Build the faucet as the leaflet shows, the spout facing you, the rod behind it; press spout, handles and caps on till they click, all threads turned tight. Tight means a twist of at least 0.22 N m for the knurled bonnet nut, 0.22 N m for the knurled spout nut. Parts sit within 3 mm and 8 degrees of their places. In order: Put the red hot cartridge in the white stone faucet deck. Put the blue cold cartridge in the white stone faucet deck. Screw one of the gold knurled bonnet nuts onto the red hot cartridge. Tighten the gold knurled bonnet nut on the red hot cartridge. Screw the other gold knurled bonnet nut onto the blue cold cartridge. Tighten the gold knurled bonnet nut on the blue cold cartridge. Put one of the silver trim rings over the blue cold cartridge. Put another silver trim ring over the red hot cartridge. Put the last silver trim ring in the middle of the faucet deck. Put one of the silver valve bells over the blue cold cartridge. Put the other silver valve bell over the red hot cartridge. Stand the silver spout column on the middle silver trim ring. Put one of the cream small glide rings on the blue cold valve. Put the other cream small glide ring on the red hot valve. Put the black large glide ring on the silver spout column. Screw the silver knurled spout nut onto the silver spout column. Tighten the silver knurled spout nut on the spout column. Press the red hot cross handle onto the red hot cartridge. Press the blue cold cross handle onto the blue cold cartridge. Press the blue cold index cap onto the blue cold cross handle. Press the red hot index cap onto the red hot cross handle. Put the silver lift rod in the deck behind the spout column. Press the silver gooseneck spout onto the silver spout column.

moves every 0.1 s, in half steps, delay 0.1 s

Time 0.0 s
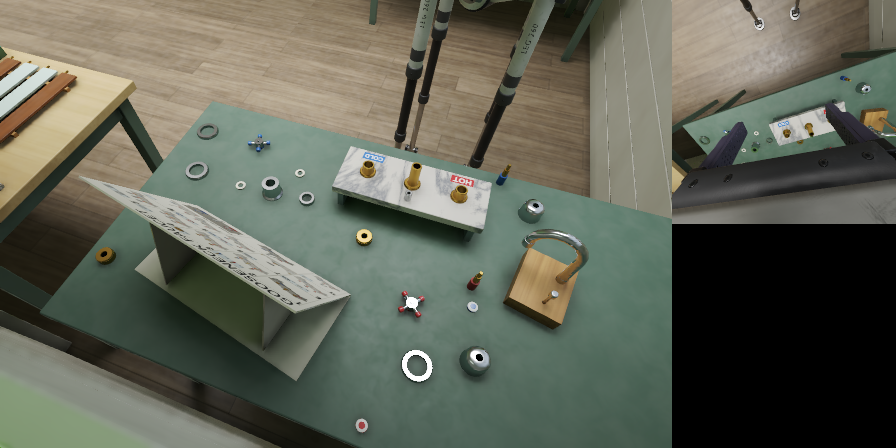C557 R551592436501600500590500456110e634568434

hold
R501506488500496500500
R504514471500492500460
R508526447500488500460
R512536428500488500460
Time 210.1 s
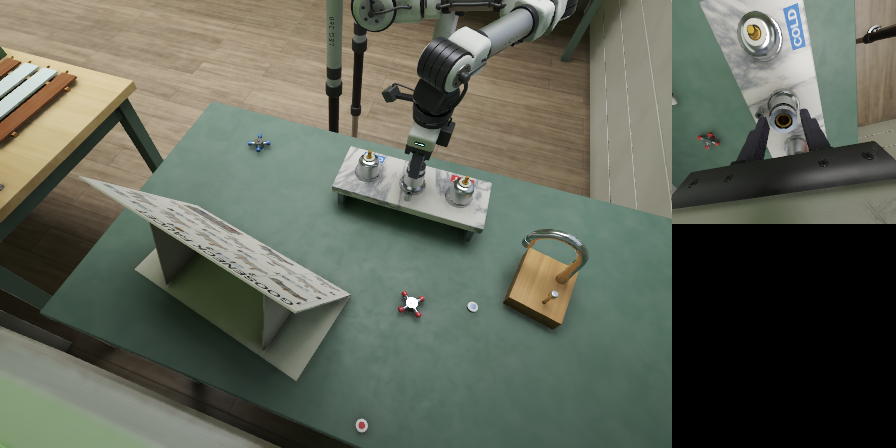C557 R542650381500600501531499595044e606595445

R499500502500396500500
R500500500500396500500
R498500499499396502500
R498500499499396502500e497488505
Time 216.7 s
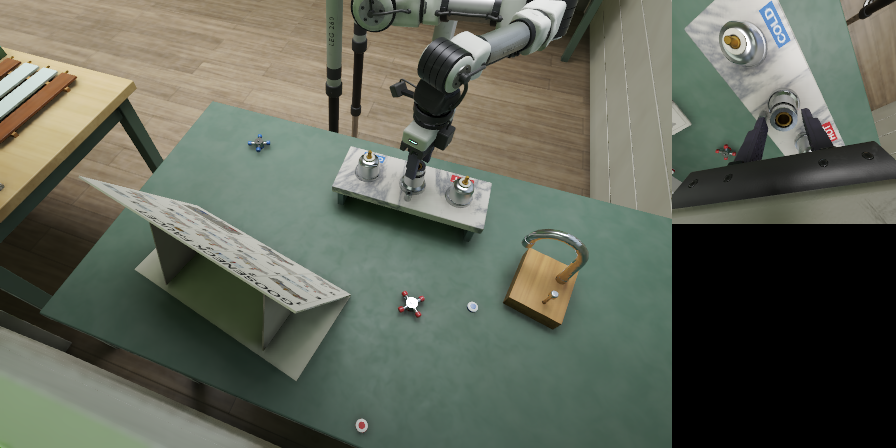C557 R542651381500600500561500579048e606604443

R500460490500496500505
R496462460500492500500
R494478429500486500500
R490498407502484501500
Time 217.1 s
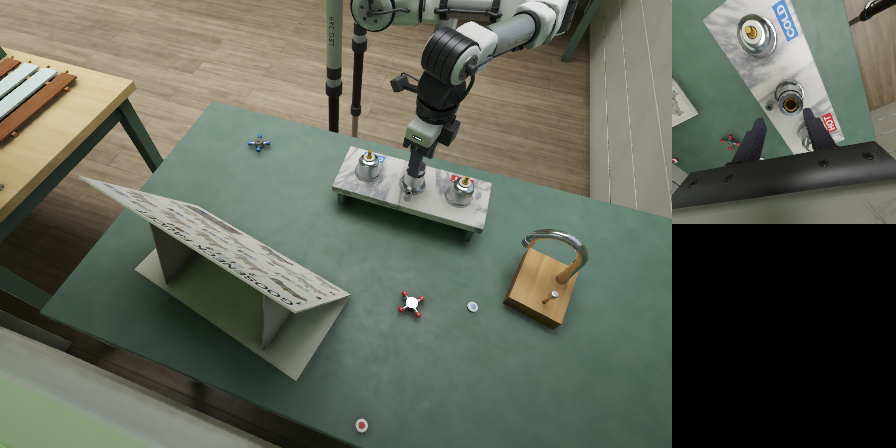C557 R541644375500600500557500582053e605600440

R490512397499486502500
R491524393499486502500
R491534393500486500500
R491542395498486499500
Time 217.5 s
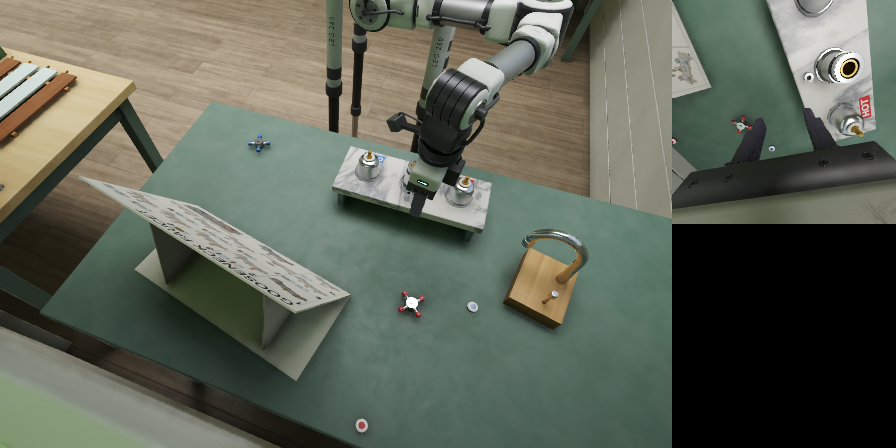C557 R540647353499600501548499588053e596600425

R491546398498486499500
R492552401497486500500
R491560405497488500500
R491568415498488499500
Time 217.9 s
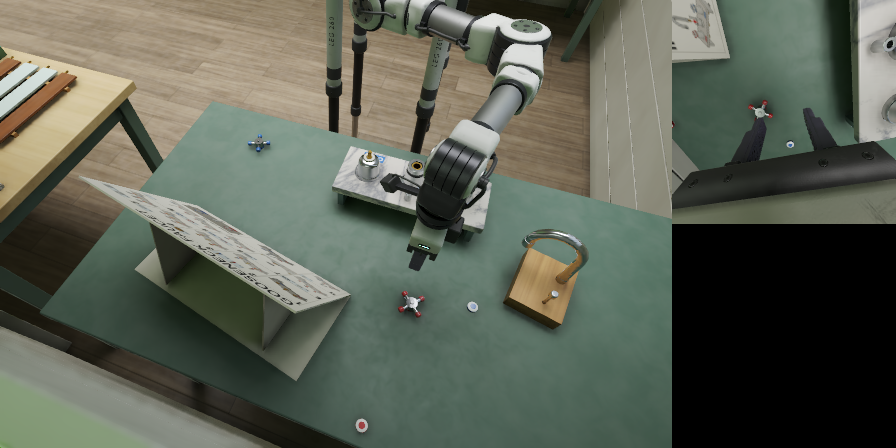C557 R538657331499600501539500592053e584604411

R494572429498488499500
R497564456498490499500
R500550480498494499500
R499528494
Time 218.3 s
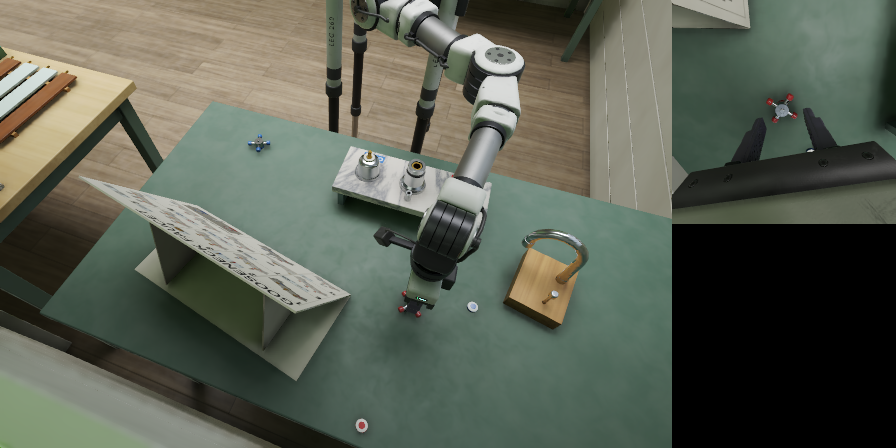C557 R537671318500600501531499595053e572611402

hold
hold
hold
hold
R501518498
